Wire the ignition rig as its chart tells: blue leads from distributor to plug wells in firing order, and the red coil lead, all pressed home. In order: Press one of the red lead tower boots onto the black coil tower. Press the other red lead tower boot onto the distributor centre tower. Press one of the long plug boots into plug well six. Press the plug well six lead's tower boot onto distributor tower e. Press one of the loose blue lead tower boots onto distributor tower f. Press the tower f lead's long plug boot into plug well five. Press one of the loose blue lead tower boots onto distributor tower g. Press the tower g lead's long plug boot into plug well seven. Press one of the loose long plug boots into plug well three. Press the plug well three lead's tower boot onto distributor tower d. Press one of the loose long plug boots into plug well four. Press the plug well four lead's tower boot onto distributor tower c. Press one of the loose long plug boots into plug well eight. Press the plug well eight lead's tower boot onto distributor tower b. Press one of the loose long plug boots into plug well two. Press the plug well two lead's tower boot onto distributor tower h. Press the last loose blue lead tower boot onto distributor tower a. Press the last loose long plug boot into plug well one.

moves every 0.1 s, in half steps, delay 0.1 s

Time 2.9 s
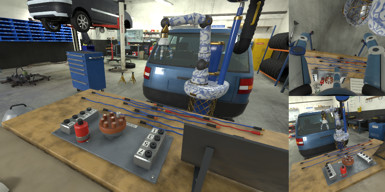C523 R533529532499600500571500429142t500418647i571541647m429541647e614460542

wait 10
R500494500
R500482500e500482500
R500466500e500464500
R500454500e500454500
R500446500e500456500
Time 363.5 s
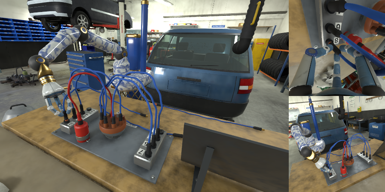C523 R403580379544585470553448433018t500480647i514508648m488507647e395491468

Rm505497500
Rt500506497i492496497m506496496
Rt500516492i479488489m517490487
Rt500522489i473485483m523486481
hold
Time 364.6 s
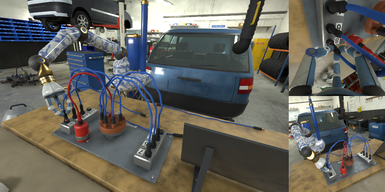C523 R402580379544585470553449432012t500482646i512507646m491505646e395491468

hold
hold
R504506499500500500500
R504512499500500502500
R504518499
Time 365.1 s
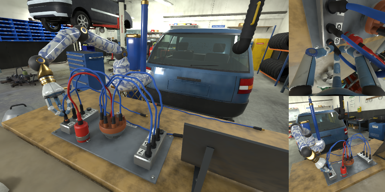C523 R402580379543585470554449432012t500483645i512508646m491506646e395491468

R504524499500500502500
R502530498
R502532498
R502524498
hold
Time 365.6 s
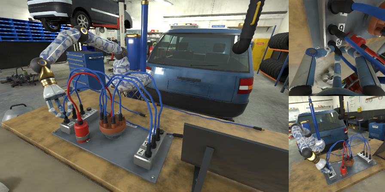C523 R402583379542586470554450433011t500485644i511510646m492508645e395492467

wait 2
R504518499t500521489i472480478m526482478
R504514499t500510495i485488489m512489490
R502512498t500498501i502497498m495499499
R502508498t500493502i508501500m489503501
R502504498t500493503i508500501m488503502
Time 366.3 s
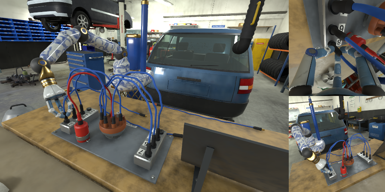C523 R402583379542586470554450432015t500484644i513511646m490509645e395492468

R502498498t500493503i507500501
Rt500497501i505500501m497501501
R500496500t500500499
R497496504t500501499m501500500
R492494509t500501500
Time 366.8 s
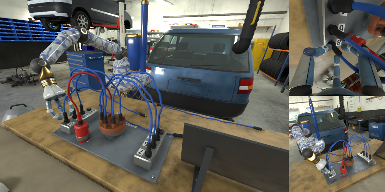C523 R403583379542586470554450433030t500477647i521510647m480511647e395492468

R485486518i501501500
R475478524i500501500
R464466528502504498500
R454454528507508497500
R447438523511516496500i500500501
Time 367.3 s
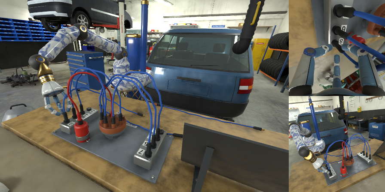C523 R396578384542586470552450431029t500478647i520511647m481511647e393487473

R448430519515522495500i499500500
R457432523522530492500
R474440534526536490500
R496454554526540490500i499499500
R515468574528542493500
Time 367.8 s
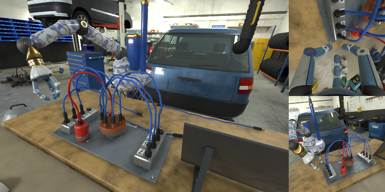C523 R386561392540588474528461412029t500478647i520511647m481511647e396477478

R534484595528544493500
R548496606528544493500
R558502608528544493500
R564506595528542493500
R576512575528542493500
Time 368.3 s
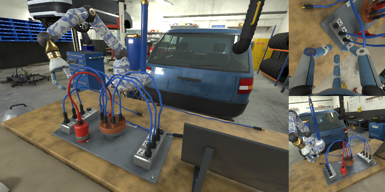C523 R397558417537591479487483402028t500478647i519511647m481511647e408457493

R588516552528544493500
R603522527527544495500
R611526506527544497500
R618530491527544497500
R623532485525546496500
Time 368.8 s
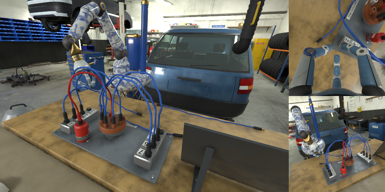C523 R423564426534593486448507415028t500478647i519511647m481511647e422451492

R623530484525546498500
R623530484525546498500
R623530484523546498500
R623530484522546500500
R621530483522546502500
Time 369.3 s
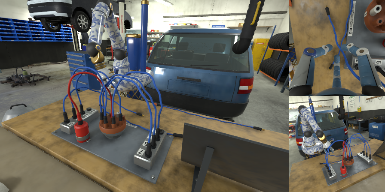C523 R456572421532594493418524447028t500478647i519511647m481511647e437454480

R621530483520546502500
R615532484518546501500
R604536486518542501500
R585540489514534501500
R565544491510526502500
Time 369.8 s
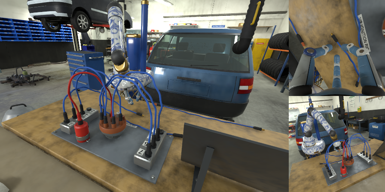C523 R486582417529596499405529488028t500478647i519511647m481511647e455462470

R540542493506516501500
R521536496502508500500
R506526499500504498500
R502518500
hold
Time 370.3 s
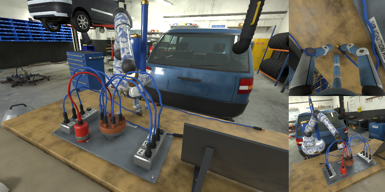C523 R494591415529596500404529500028t500478647i519511647m481511647e459468465

R498502500
R498500502
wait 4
R498498500
hold
R498500500
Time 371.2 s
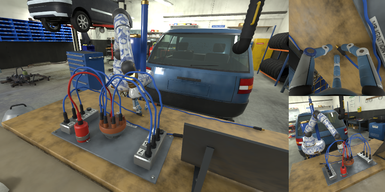C523 R493592415529596500404529500028t500478647i519511647m481511647e459468465

hold
hold
R493504503499504496500
R485508503500508490500
R479512504499512484500
R475514506499516482500
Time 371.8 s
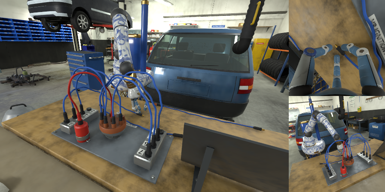C523 R491593416534594498406534503028t500478647i519511647m481511647e453469463

R477512504499514482500
R483508503499510486500
R489506502499506492500
hold
hold
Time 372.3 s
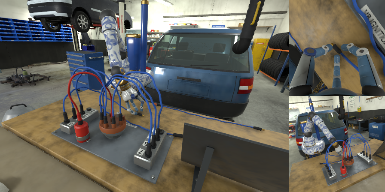C523 R487596417544590494411544512028t500478647i519511647m481511647e442471461

hold
hold
R502500502500500502500
R503502505499498504500
R505506505501498506500
R505508507503498509500
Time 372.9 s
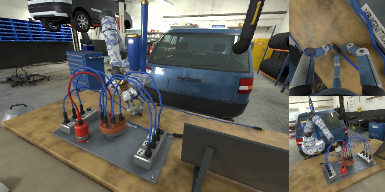C523 R487596417542590494410543511028t500478647i519511647m481511647e444471461

R505508507500498510500
R505506505501498508500
R503508505501498506500
R504512503
R502512502
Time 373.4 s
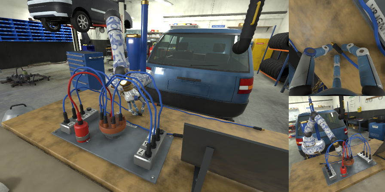C523 R488598419536593496407536510028t500478647i519511647m481511647e450471461

R502510500
R500510500
R500512500
R500512500
R500512500
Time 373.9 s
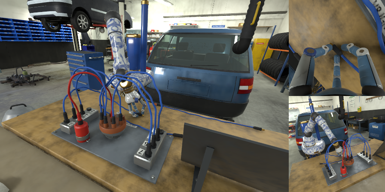C523 R489602419536593496407536510028t500478647i519510647m481511647e449473460

R500498500i500501500
hold
Rt500501499
Rt500501500
R500500500
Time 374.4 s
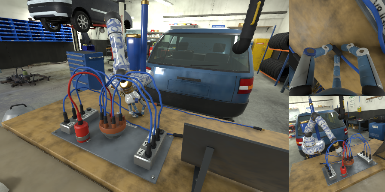C523 R489601419536593496407536510028t500478646i519511646m481511647e449473460

hold
R500502500i497498500m503498500
R500510500i492495500m508495500
R498514500t500502499i499499499m502499499
Rt500507497i496499497m504498497
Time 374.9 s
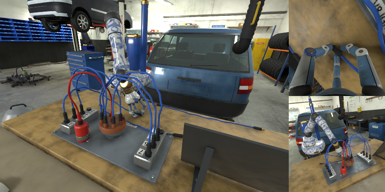C523 R489602419536593496407537510021t500478647i514507646m485507646e449473459

Rm503500498
hold
R498510502t500506499i498499499m502499499
hold
hold
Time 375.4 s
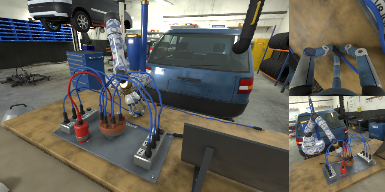C523 R489602419537593495408537510019t500479646i514508644m486508645e448474459

hold
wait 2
R498492502
R498476500
R502464500i497498499m503498499
R502462500t500504499i494497498m506497498
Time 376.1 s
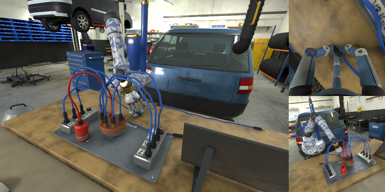C523 R489599419537593496408537510017t500483645i514507644m486508645e450470462

R502474500t500505498m507497497
R500490500t500506497i493497497m508496496
Rt500506497i492496496m509496495
Rt500506498i491496496m510495495
Ri490495495m511495495
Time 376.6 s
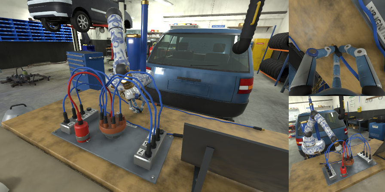C523 R489595419536593496407536510013t500486644i513506644m486507645e450468464

Rt500506497i488495494m512495494
Rt500507496i487495493m513494493
Rt500508496i486494492m514494492
R498494498500498502500m515493492
R499488496497496504500i486494492
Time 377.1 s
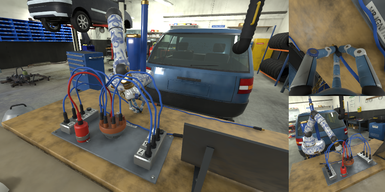C523 R489595419536593496407536510012t500487644i512506644m487507645e451468464

R496480489491490506500
R493472482486484510500m515494492
R490462474483478515500
R488456467478472520500i485494492
R487452461475466526500
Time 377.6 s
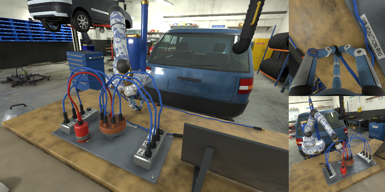C523 R487587414528595490404528493012t500487644i512506644m487507645e456463470

R485450459475460528500
R484450454474460532500i485495492
R482452454476460534500
R484450454478460535500t500507497
R483450456479460535500m516494492
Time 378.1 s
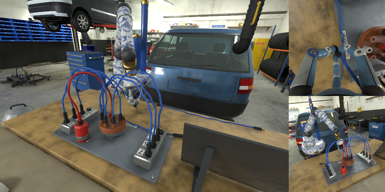C523 R482574402508597475410496456012t500487644i512507644m487507645e465458477

R484450454481460537500
R484452454483462540500
R483456456485464538500m516495491
R485464457487468536500
R487480461490474531500m517495491
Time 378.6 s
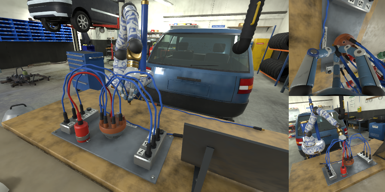C523 R477562390488591461438462431012t500487644i512507644m487507645e472458480

R488498465493480525500
R487516471495486517500
R490526476496492509500
R493532484
R494530489
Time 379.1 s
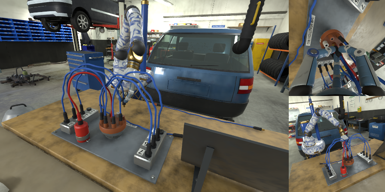C523 R474564381479587455456450425012t500487644i512507644m487507645e476464476

R496522491i485495492
R499514496
R500506498t500506497
hold
Ri484495491m517496491
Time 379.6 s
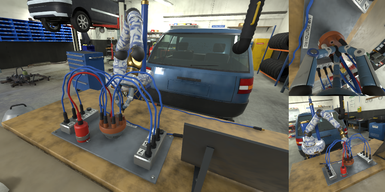C523 R473568380479586454456450425012t500487644i512507644m487507645e477466474

hold
R498500500
R498506500502500500500
R498512498504500501500
R499514496504500501500
R497512495504500501500
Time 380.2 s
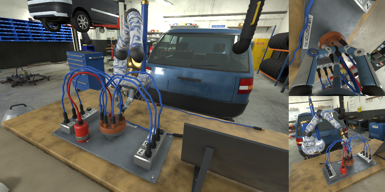C523 R473571379479587456456451424012t500487644i512507644m487507645e477467472

R498506498m518496490
hold
hold
R500500500
Rt500505498
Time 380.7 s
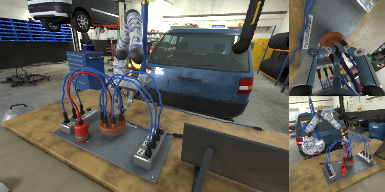C523 R473571379479588457456452424012t500487644i512507644m487507645e476468471

hold
R500502500
R498506500
R496508497
R494508497
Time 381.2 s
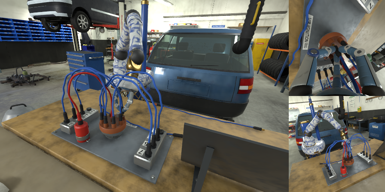C523 R472573379479588457456452424012t500487645i512507644m487507645e477469471

R496508499
R500510500i483495491
R500512500
R500514500502500502500m517496491
R500516500i484495491
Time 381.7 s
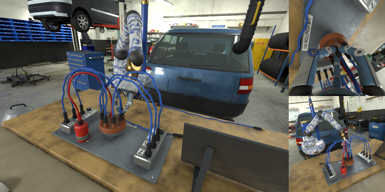C523 R472574379479588457456452424012t500488644i511508644m487508645e477470470

R500514500t500504498
R500500498500500500500
R498500498t500503499
Ri483494491m519495491
Rm519495490
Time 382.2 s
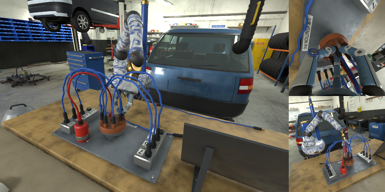C523 R473575379478588457456452424012t500488644i511508644m487508645e477470470

hold
hold
R498502500
Rt500511494i475489483m528490482
Rt500516491i470486477m532487476
Ri470486476m532486475
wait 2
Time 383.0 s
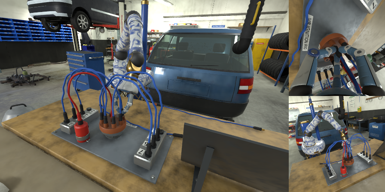C523 R473575379478588457456452424010t500489644i511507644m487508644e477470470

R498506500498500502500m533487475
R498512500496500501500
R498518500496500501500
R498524500
R498528500t499513493m531487477
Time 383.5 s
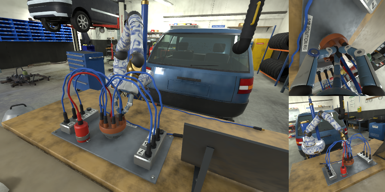C523 R473575379478586455456450425010t500490643i511508643m487509644e479470471

R498530498500500500500t500517489i474483480m528482479
R496524497
R496524497
hold
hold
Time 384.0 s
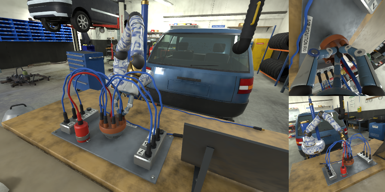C523 R473577379478586454457449426010t500491642i511508643m488509644e480471470

R496520497t500508495i486491491m515490491
R496516497t500500501i499500500m501500500
R496512497t500499500i500500501m499500500
R496504497t500498500i501500500m499500500
R496496497t500496501
R498496498i500500499
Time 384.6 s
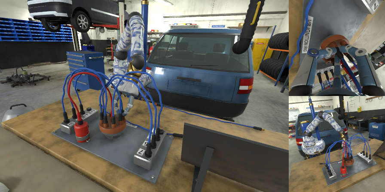C523 R473577379478586455457450425014t500490642i514509644m485510645e480471470

R498496500
Ri499501500
R501498504
R504494511i499501499
R510488524
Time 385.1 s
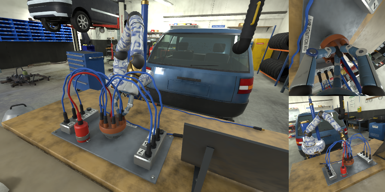C523 R473576380478586455456450425016t500488642i515510645m485510645e480470471

R516480535i498500499
R520474544i497499499
R520472544t500496502i500500501m499500501
R516476533t500494503i503500502m497501501
R508482522t500493503i505501503m497501502
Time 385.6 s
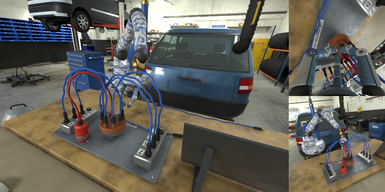C523 R478570390478586454456449426019t500484644i514510645m484510645e482463481

R504490511t500495502m497501501
Rt500496501
Ri502500500
hold
hold
B496503500
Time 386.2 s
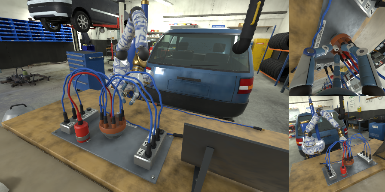C523 R478569391478586455456450425027t500478646i519511646m482511646e482462482

B490509500
B484514500
B479519500
B475522500
B473524500
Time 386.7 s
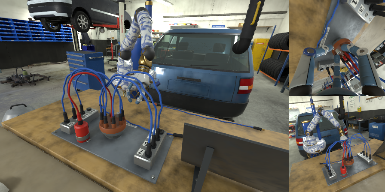C523 R489569396478586455456450425028t500478646i519511646m482511646e493462487

B473524501
B474523501
B478519500
B484515500
B490509500
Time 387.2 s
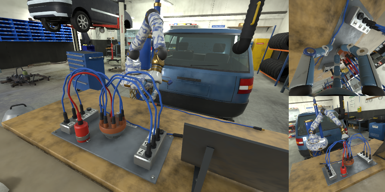C523 R505569403478586454457450425028t500478646i519511646m482511646e508462494

hold
hold
hold
hold
hold
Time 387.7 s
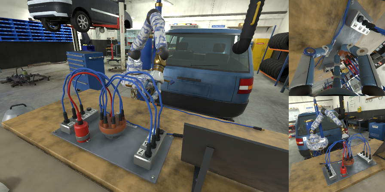C523 R506569404478586455457450425028t500478646i519511646m482511646e509462494

hold
R501502504503496505500
R506502511508492510500
R511506520514486515500
R515508529521478520500
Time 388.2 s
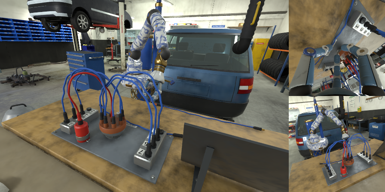C523 R507570406475587458464452420028t500478646i519511646m482511646e510463494

R522512538530470528500
R526514547537464533500
R527516552543460534500
R529518554547458535500
R529518554549458533500
